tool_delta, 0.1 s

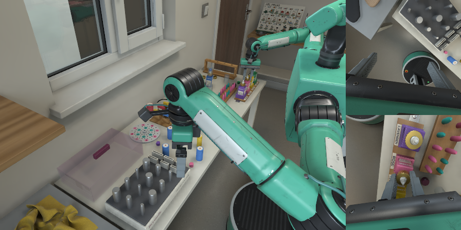R 457 679 1396, -1 100 -1, -99 0 15, 27. L 21 468 490, -2 100 -1, 3 1 100, 110. Base. Camera 783, 0 56 83, 100 0 0

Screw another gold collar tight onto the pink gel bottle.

R500500500500500554473 L500500500 B500500500
